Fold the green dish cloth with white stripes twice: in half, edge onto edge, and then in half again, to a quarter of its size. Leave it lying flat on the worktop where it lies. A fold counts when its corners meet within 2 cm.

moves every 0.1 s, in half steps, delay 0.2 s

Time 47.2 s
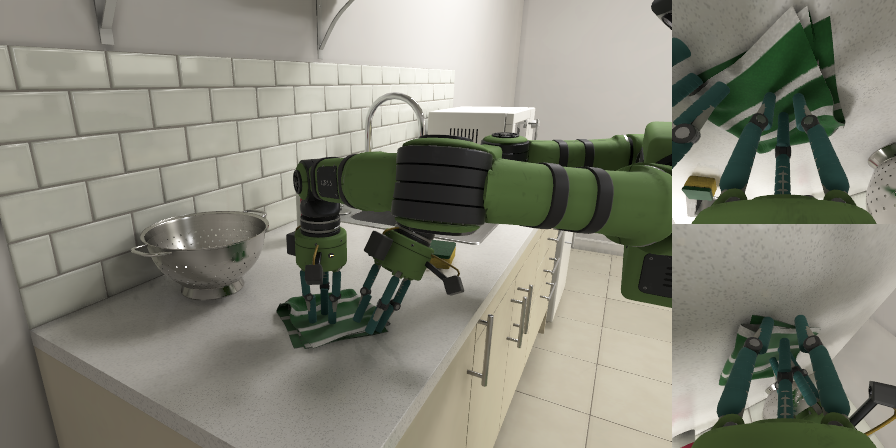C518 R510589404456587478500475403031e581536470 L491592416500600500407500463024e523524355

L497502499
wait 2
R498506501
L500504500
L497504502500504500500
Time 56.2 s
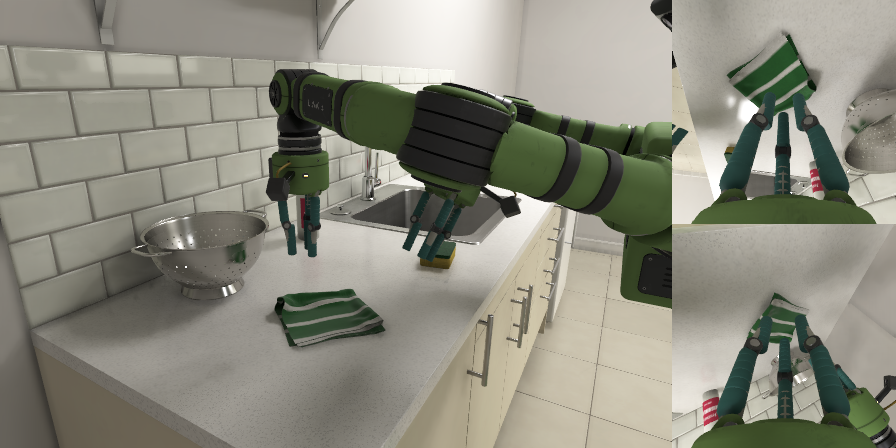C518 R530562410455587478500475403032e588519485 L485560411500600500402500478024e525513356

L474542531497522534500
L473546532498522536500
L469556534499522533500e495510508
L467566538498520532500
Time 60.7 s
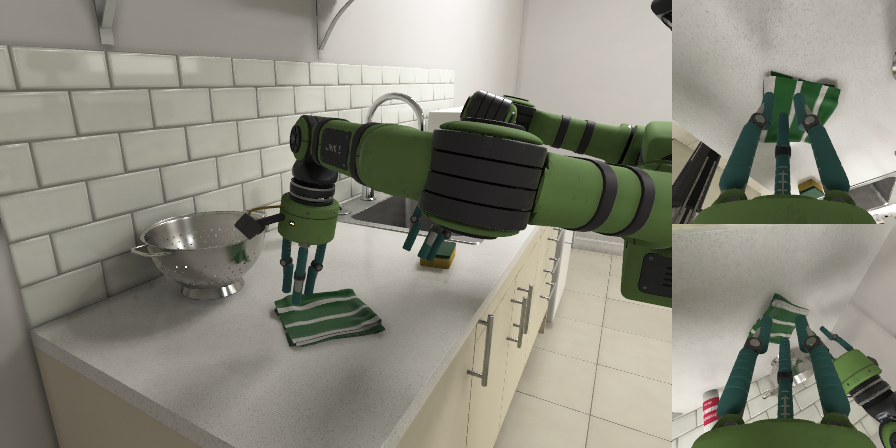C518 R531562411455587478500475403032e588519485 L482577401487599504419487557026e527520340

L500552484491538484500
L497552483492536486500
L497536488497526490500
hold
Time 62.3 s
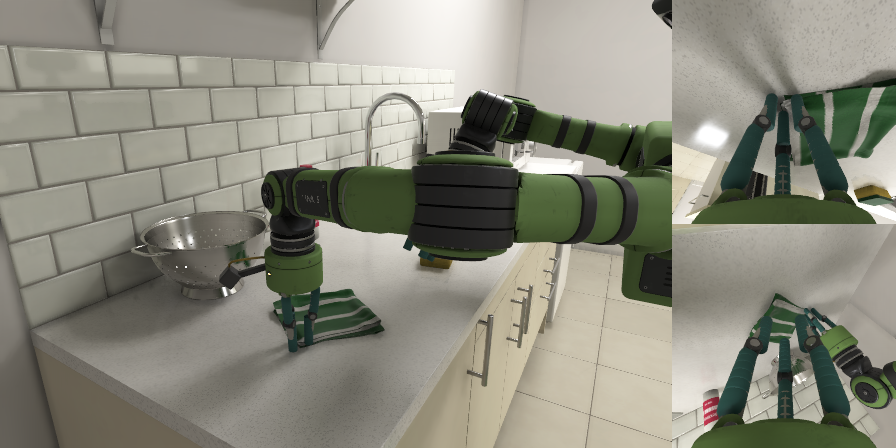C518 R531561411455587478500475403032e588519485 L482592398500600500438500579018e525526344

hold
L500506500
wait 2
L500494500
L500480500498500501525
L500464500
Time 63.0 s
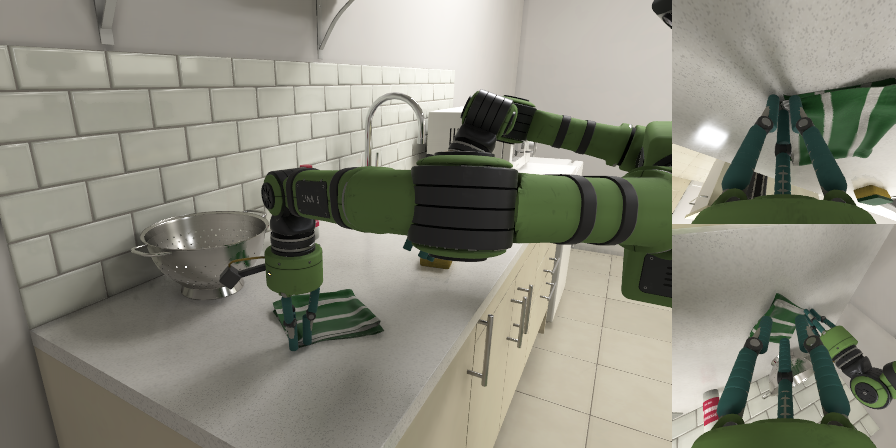C518 R531562411455587478500475403032e588519485 L482592398500600500438500579015e525526344

L500452500
L502432496e507468496
L505414492500500500520
L508400490
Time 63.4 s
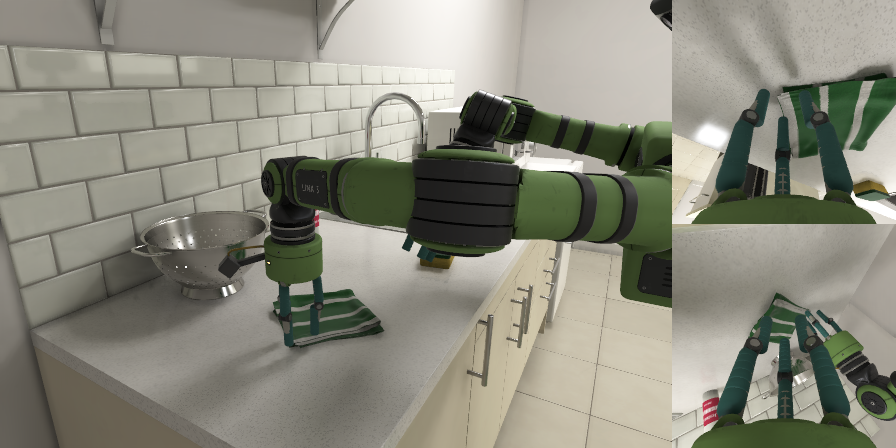C518 R531562411455587478500475403032e588519485 L482586398499600499438500579040e526523343

L513400487
L516404484
L517412481
L512440486
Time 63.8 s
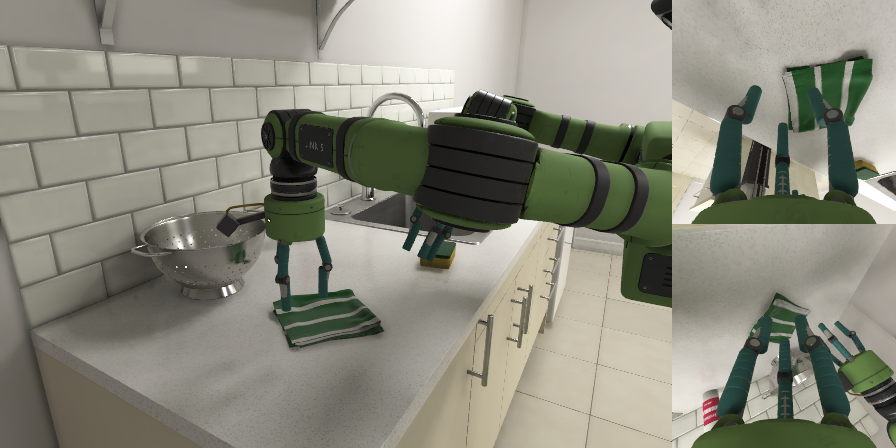C518 R531562411455587478500475403032e588519485 L484568396499600500438500579060e528516341

L507472491
hold
hold
hold
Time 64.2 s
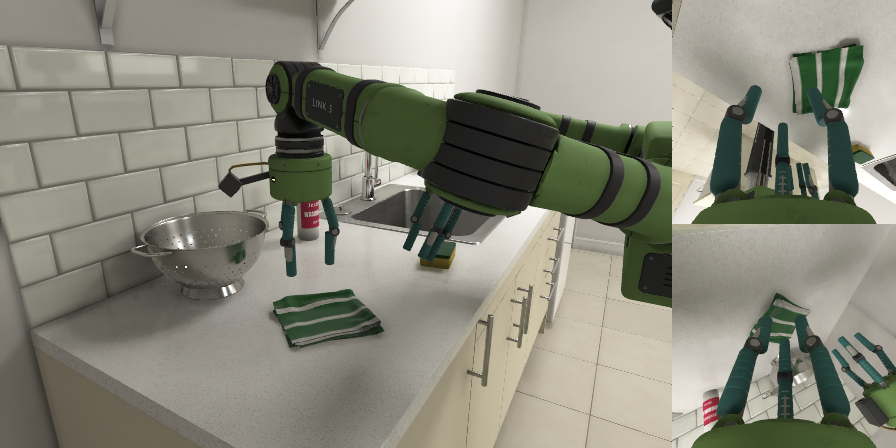C518 R531562411455587478500475403032e588519485 L486558394499600499438500579060e529514340

hold
hold
hold
hold
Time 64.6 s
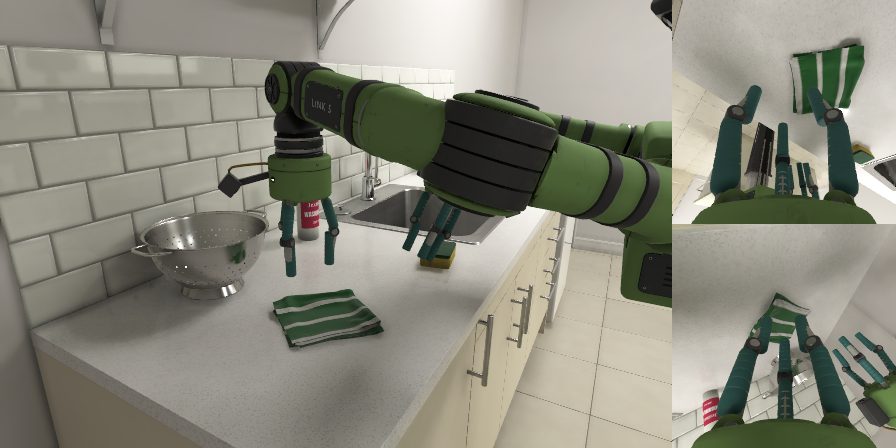C518 R531562411455587478500475403032e588519485 L486558394499600499438500579060e529514340

hold
hold
hold
hold
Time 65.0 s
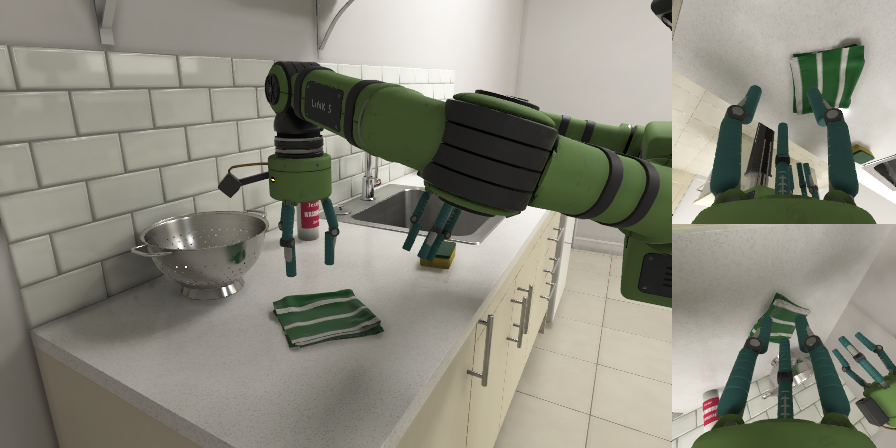C518 R531562411455587478500475403032e588519485 L486558394499600499438500579060e529514340

hold
hold
hold
hold
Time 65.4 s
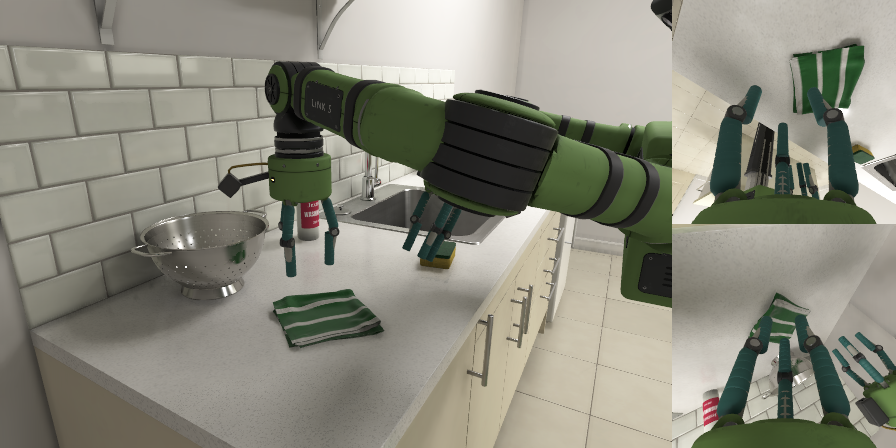C518 R531562411455587478500475403032e588519485 L486558394499600499438500579060e529514340

done
